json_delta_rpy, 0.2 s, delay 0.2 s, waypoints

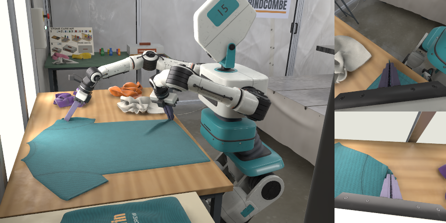R 754 -304 19, 53 -7 -84, -14 -99 0, 3. L 246 -218 19, -37 -38 -85, -71 70 0, 3. Base. Camera 688 1273 606, -26 -91 -34, -96 26 3

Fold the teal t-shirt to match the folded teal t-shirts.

{"right": {"position": {"x": -0.3, "y": 3.4, "z": -4.9}, "rotation": {"roll": 0.1, "pitch": 0.7, "yaw": 0.1}}, "left": {"position": {"x": 0.4, "y": 0.0, "z": -3.7}, "rotation": {"roll": 0.3, "pitch": -0.1, "yaw": -0.1}, "grip": 0.00}}
